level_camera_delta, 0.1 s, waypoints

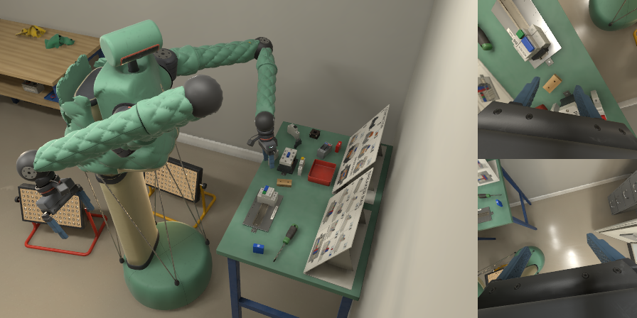R -508 1013 805, 37 90 -22, -39 -6 -92, 110. L 103 1396 1434, 10 97 -23, -31 25 92, 67. Base. Camera 1534, -2 69 72, 100 3 0

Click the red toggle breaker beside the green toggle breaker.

R500500500500500500500 L499501531505524490500 B500500500
